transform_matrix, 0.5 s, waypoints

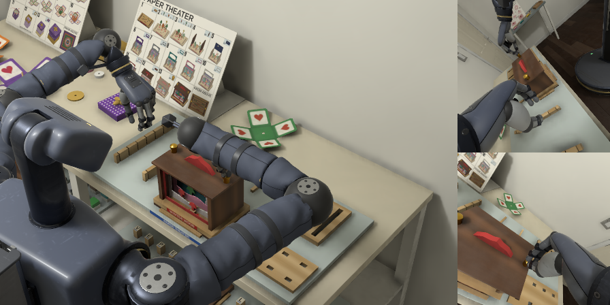R 543 -25 997, 6 -1 -100, 99 -12 6, 0, tips 15 42 124, 24 50 125, 6 49 124, -10 41 60, -21 40 54. L 580 289 993, 0 0 -100, 12 99 0, 27, tips 15 -26 125, 24 -68 126, 6 -68 126, -10 -41 66, -21 -39 60. Base. Camera -488 -757 2066, 64 45 -62, 57 -82 -1
right matrix: 0.119 0.991 0.062 0.543 0.993 -0.119 -0.007 -0.025 0.001 0.062 -0.998 0.997; gripper: 0.000; thumb: 0.015 0.042 0.124; index: 0.024 0.050 0.125; middle: 0.006 0.049 0.124; ring: -0.010 0.041 0.060; little: -0.021 0.040 0.054
left matrix: -0.993 0.118 0.002 0.580 0.118 0.993 -0.004 0.289 -0.002 -0.004 -1.000 0.993; gripper: 0.027; thumb: 0.015 -0.026 0.125; index: 0.024 -0.068 0.126; middle: 0.006 -0.068 0.126; ring: -0.010 -0.041 0.066; little: -0.021 -0.039 0.060
base: 0.000 0.000 0.000

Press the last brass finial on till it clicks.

right matrix: 0.112 0.993 0.048 0.543 0.994 -0.112 -0.007 -0.025 -0.002 0.048 -0.999 0.978; thumb: 0.015 0.048 0.122; index: 0.023 0.044 0.124; middle: 0.006 0.046 0.123; ring: -0.010 0.041 0.061; little: -0.021 0.040 0.055
left matrix: -0.993 0.118 0.000 0.581 0.118 0.993 -0.004 0.289 -0.001 -0.004 -1.000 0.992; gripper: 0.028; ring: -0.010 -0.041 0.065
base: 0.000 0.000 0.001
